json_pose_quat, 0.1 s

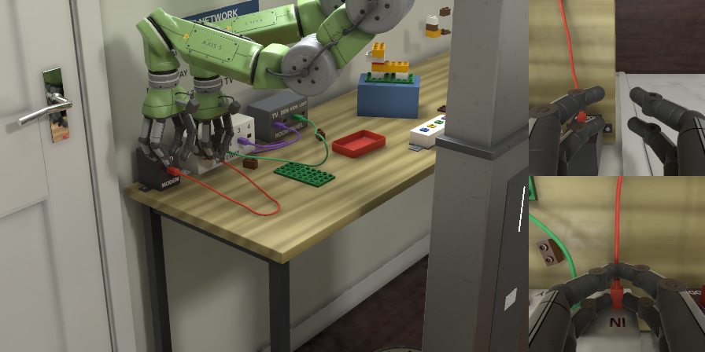R 479 161 54, -5 0 -100, -2 100 0, 0, tips 18 -5 147, 18 5 146, -18 12 146, -18 -12 146. L 429 331 121, 0 0 -100, 3 100 0, 25, tips 18 20 146, 18 -20 146, -18 -20 146, -18 20 147. Base. Camera -727 1307 756, 62 -67 -42, -74 -67 -2
{"right": {"position": [0.479, 0.161, 0.054], "rotation": [0.025, 0.008, -1.000, 0.000], "gripper": 0.000, "thumb": [0.018, -0.005, 0.147], "index": [0.018, 0.005, 0.146], "middle": [-0.018, 0.012, 0.146], "ring": [-0.018, -0.012, 0.146]}, "left": {"position": [0.429, 0.331, 0.121], "rotation": [0.000, -0.013, -1.000, 0.002], "gripper": 0.025, "thumb": [0.018, 0.020, 0.146], "index": [0.018, -0.020, 0.146], "middle": [-0.018, -0.020, 0.146], "ring": [-0.018, 0.020, 0.147]}, "base": [0.000, 0.000, 0.000]}

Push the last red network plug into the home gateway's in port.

{"right": {"position": [0.490, 0.161, 0.057], "rotation": [0.019, 0.009, -1.000, -0.001], "thumb": [0.018, 0.030, 0.121], "index": [0.018, -0.040, 0.107], "middle": [-0.018, -0.035, 0.110], "ring": [-0.018, 0.034, 0.111]}, "left": {"position": [0.429, 0.331, 0.120], "gripper": 0.024, "thumb": [0.018, 0.021, 0.146], "index": [0.018, -0.021, 0.146], "ring": [-0.018, 0.020, 0.146]}}
